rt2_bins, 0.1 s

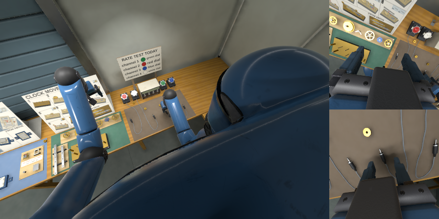R 438 -326 58, 15 -5 -99, -30 -95 1, 47. L 624 48 302, 28 0 -96, 0 -100 0, 94. Camera 84 -39 862, 39 -29 -87, -60 -80 0

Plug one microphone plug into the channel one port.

0 128 128 128 128 128 128 127 128 128 128 128 128 128 0
